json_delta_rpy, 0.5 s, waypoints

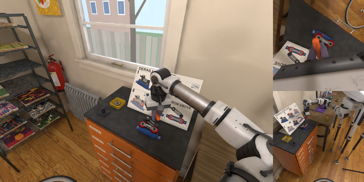R 692 -170 143, 1 -1 -100, -5 100 -1, 15. Base. Head -8 33. Camera 258 -12 594, 83 -12 -55, -14 -99 0

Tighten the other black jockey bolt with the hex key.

{"arm": {"position": {"x": 1.5, "y": 2.7, "z": -1.1}, "rotation": {"roll": 0.4, "pitch": 0.0, "yaw": -66.8}, "grip": 0.00}, "base": {"forward": -0.5, "left": 0.1, "turn_left": 0.0}}
